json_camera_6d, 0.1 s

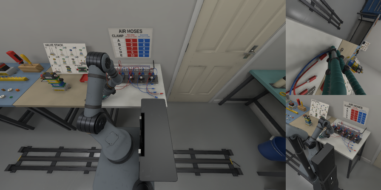R -397 39 829, -70 53 48, -20 50 -84, 15. Base. Head -89 52. Camera 1548, 0 -62 -79
{"arm": {"position": [-0.397, 0.039, 0.829], "rotation": [0.688, 0.683, 0.246, -0.197, 0.502, -0.842], "gripper": 0.015}, "base": [0.000, 0.000, 0.000], "head": [-1.560, 0.908]}

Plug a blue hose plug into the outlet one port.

{"arm": {"position": [-0.397, 0.029, 0.817], "rotation": [0.693, 0.676, 0.249, -0.194, 0.507, -0.840], "gripper": 0.000}, "base": [0.000, 0.000, 0.000], "head": [-1.559, 0.908]}
